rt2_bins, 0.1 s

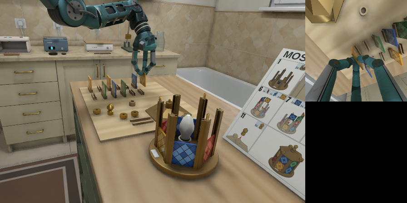R 566 -44 106, 0 0 -100, -17 99 0, 1, tips 0 -7 151, 10 6 153, -6 4 152. Base. Camera -7 -637 324, 68 63 -39, 70 -71 7

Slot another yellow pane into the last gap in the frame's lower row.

0 122 111 139 128 129 126 255 128 128 128 128 128 128 128 128 128 128 128 128
